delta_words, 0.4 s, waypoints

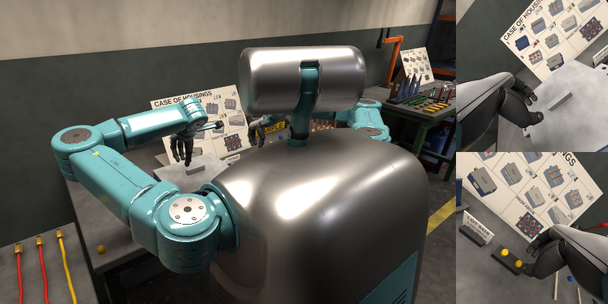R 118 527 1064, 0 100 0, -56 1 83, 26, tips 15 26 124, 21 67 125, 4 68 125. L -145 450 798, -1 100 2, 58 2 -82, 26, tips 15 -26 124, 21 -67 125, 4 -67 125. Base. Camera 1463, 0 47 88, 100 0 0

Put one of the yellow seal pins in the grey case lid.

R right 0 tipaway 0 close 1t500500500 L left 108 up 16 near 103 tipnear 1 close 1t500500500i500500500m500500500 B500500500
